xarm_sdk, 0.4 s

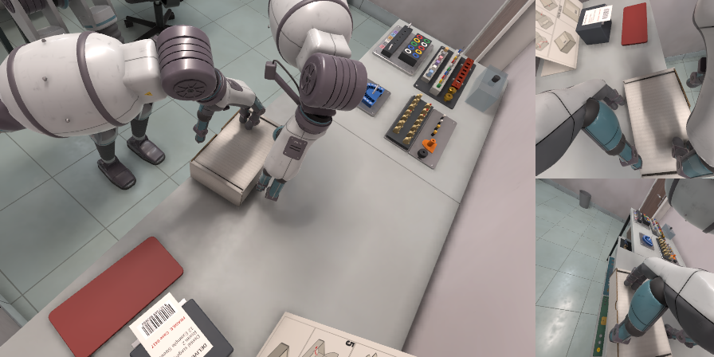R 654 -102 937, -5 -7 -100, 32 95 -8, 100, tips 21 -2 153, 30 118 155, 6 119 154. L 790 -91 928, -27 40 -88, -31 83 47, 115, tips 21 10 153, 30 -126 155, 6 -126 154. Base. Camera 926 -480 1498, -18 50 -85, 80 58 18
right.set_servo_cartesian([653.7, -102.1, 937.4, -175.6, -1.4, 161.4])
right.set_gripper_position(716)
right.move_thumb(20.9, -2.3, 153.0)
right.move_index(29.7, 118.1, 154.9)
right.move_middle(5.6, 118.8, 153.5)
left.set_servo_cartesian([789.9, -91.0, 928.2, 151.9, -5.7, -156.5])
left.set_gripper_position(823)
left.move_thumb(21.4, 9.8, 152.9)
left.move_index(30.1, -125.6, 154.5)
left.move_middle(5.6, -125.9, 154.4)
base.move(0.0, 0.0, 0.0)

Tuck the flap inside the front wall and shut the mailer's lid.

right.set_servo_cartesian([653.5, -107.9, 958.3, -175.0, -1.5, 160.4])
right.set_gripper_position(700)
right.move_thumb(20.9, -0.4, 153.0)
right.move_index(29.7, 117.0, 154.9)
right.move_middle(6.2, 115.6, 155.1)
left.set_servo_cartesian([792.5, -83.2, 952.6, 151.8, -5.7, -156.5])
left.set_gripper_position(825)
left.move_thumb(21.4, 9.9, 152.8)
left.move_index(30.1, -125.7, 154.5)
left.move_middle(5.6, -126.1, 154.4)
